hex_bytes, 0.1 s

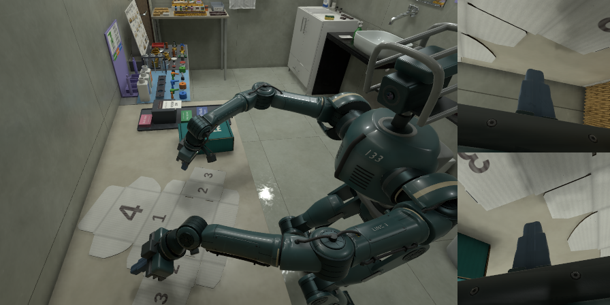R -150 662 698, -32 94 12, -37 -1 -93, 0. L -225 665 310, -74 67 -11, 14 0 -99, 0. Base. Camera 1525, 1 65 76, 100 -2 0

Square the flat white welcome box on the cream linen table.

81B80084C800800800FFF82B800837800800800FFF800800800
